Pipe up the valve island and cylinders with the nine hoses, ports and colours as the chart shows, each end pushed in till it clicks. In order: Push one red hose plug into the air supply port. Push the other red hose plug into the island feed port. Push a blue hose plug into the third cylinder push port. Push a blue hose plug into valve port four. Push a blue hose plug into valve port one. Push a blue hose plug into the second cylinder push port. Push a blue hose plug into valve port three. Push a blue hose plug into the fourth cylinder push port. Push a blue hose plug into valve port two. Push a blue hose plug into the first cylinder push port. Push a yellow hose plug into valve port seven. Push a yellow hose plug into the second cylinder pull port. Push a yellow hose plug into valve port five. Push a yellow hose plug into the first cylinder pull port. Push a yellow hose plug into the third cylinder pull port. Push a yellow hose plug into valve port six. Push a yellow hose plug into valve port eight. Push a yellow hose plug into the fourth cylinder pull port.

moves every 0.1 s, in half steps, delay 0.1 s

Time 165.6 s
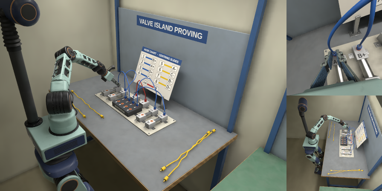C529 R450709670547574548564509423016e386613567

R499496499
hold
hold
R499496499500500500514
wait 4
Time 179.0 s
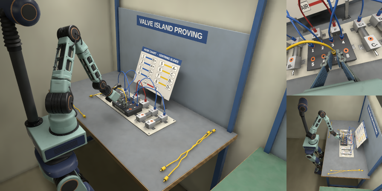C529 R469710591551575543563502422015e403577543

hold
R499496499501500499514
hold
hold
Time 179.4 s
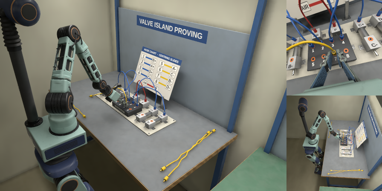C529 R469709591551575543563502423022e403576543

R500502500
R496494496499500501500
R486480489496502501500
R472466486492508506500
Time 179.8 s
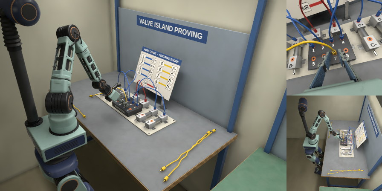C529 R469708590550575542563501422030e403575542

R456456494489514511500
R446454504487518516500
R441464523488522521500
R440474545488526524500
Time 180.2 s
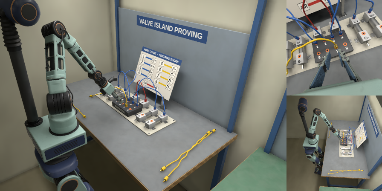C529 R459699589547583530554500416030e388570535

R444482555488526524500
R444486555488526524500
R450490552488524524500
R450492554490524527500e495540540
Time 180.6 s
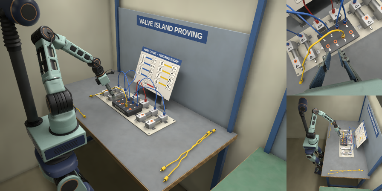C529 R446695601534593514537500407030e371579539

R450494554492526528500e510536541
R451496556493526527500
R451496556495524528500
R451498556496524530500
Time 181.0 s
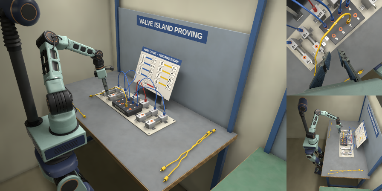C529 R435694613517599502518499402030e372587548

R453500554499524530500
R456500554500526528500
R456500554502526530500
R455504552505524530500e536526526
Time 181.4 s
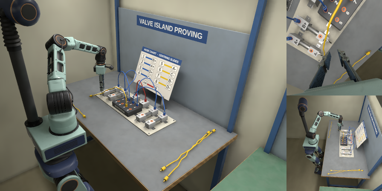C529 R425693625495600499498499400030e380593555

R455506549505524530500
R455508549506526528500
R457512547506526528500
R458520543509526528500
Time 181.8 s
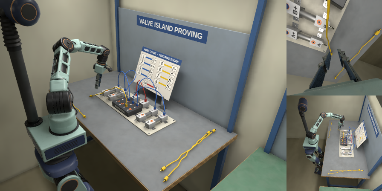C529 R415695636475597505479500402030e388599560

R462534539510526527500
R468546533512524525500
R480552520510520521500
R489550509507516515500e509518508
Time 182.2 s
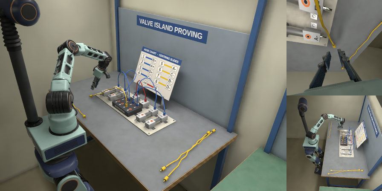C529 R407703643458589517462500408030e393603563

R494536503506510508500
R497522500504504504500
R500508500
hold
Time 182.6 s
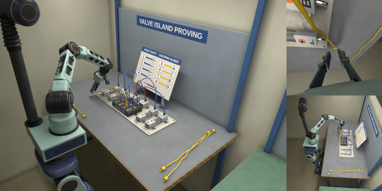C529 R405710644454586523456500410030e395606565

hold
R499504499500500500497
R492528500501490501500
R484550502501480501500
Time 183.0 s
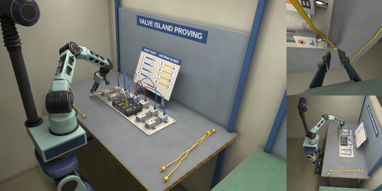C529 R405711644453586523457500410027e395606565

R485550504500484503500
R490534504
R496520501500498500500
R497512500
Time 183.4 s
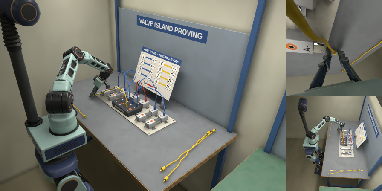C529 R402720645450585518465500406027e397614568

hold
hold
hold
R500500500500500500473
hold
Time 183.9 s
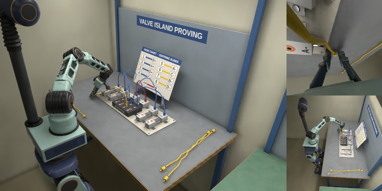C529 R402721645450585518466500406027e397615568

hold
hold
hold
hold
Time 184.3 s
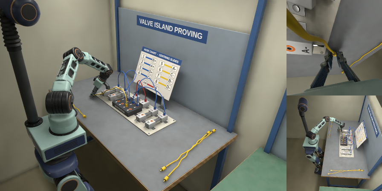C529 R402721645450585518466500406016e397615568

R497488500500498497500
R494466500497492492500
R492440500496486485500e466476489
R489420500494480477500
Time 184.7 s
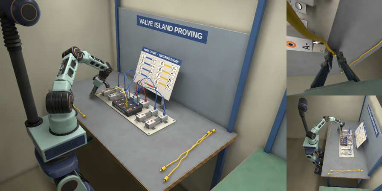C529 R402718645452586516468500405015e396613568

R484414499494478475500
R487412499494478475500
R494420497494476475500
R501430496495476473500
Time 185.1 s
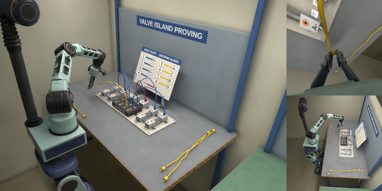C529 R399700644467594506484501401015e387606564

R507444493498476473500
R514456491500476475500e469490489
R524466490500478475500
R530478487501478473500
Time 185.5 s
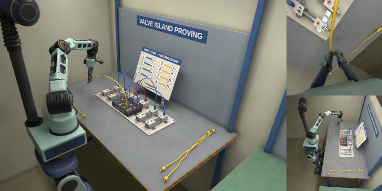C529 R401686643486599500502501400015e381602561

R535488484502476475500
R541494484504476473500
R545500482504478473500
R549506481507478473500
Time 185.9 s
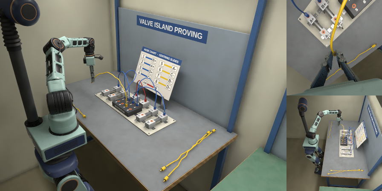C529 R408683640505600502520500402015e374599557

R552512478508476474500
R553512479508478474500
R553514479510478473500
R555516481511478474500e470488474
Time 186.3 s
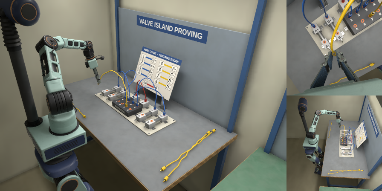C529 R420685635524597510537500407015e367594551

R556518482512476476500e476488476
R558520484514478477500
R561526495514478477500
R562538513512478479500
